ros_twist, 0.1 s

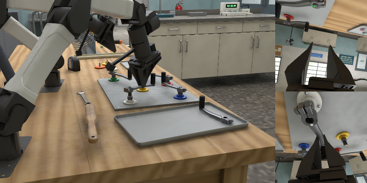R 403 63 59, 26 22 -94, -64 77 1, 13. L 307 353 135, 81 17 -57, -20 98 0, 40. Camera 313 -986 349, 7 96 -29, 100 -8 -1

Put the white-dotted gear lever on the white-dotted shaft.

right_twist: {linear: {x: 0.002, y: -0.007, z: -0.002}, angular: {x: 0.05, y: -0.10, z: 0.02}}
right_gripper: {position: 0.003}
left_twist: {linear: {x: 0.000, y: 0.000, z: 0.000}, angular: {x: 0.00, y: 0.00, z: 0.00}}
left_gripper: {position: 0.040}
